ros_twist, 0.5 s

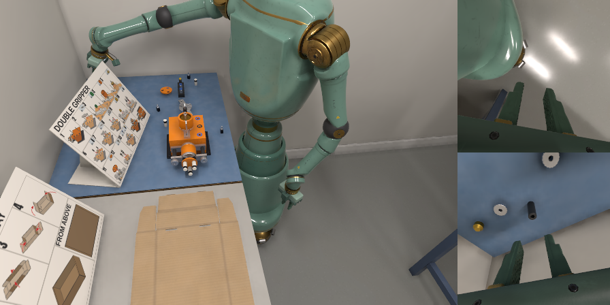R 551 -586 919, 27 -26 -93, 71 71 1, 32. L 73 282 483, 0 0 -100, 2 100 0, 30. Base. Camera 815 705 1638, -45 -54 -71, -79 62 3

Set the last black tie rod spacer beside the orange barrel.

right_twist: {linear: {x: 0.000, y: 0.000, z: -0.077}, angular: {x: 0.00, y: 0.00, z: 0.00}}
right_gripper: {position: 0.032}
left_twist: {linear: {x: 0.000, y: 0.000, z: 0.000}, angular: {x: 0.00, y: 0.00, z: 0.00}}
left_gripper: {position: 0.030}
cmd_vel: {linear: {x: 0.000, y: 0.000}, angular: {z: 0.000}}
